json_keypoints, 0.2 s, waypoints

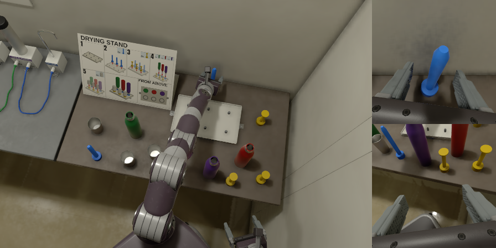R 296 10 988, 32 67 -67, 90 -43 0, 94. L 648 562 889, 71 42 -56, 51 -86 0, 70. Base. Camera 65 68 2193, 24 28 -93, 78 -62 2
{"right": {"points": [258.3, -70.5, 1068.3, 244.7, 34.7, 988.4, 347.8, -13.8, 988.2]}, "left": {"points": [563.1, 511.1, 956.9, 671.3, 523.0, 889.2, 625.4, 600.4, 889.4]}, "base": [0.0, 0.0, 0.000]}

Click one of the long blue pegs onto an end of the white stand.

{"right": {"points": [258.6, -70.5, 1068.2, 245.0, 34.8, 988.2, 348.1, -13.8, 988.0]}, "left": {"points": [563.6, 511.3, 956.3, 661.5, 540.4, 888.5, 636.1, 583.4, 888.6]}, "base": [-0.1, 0.0, 0.000]}
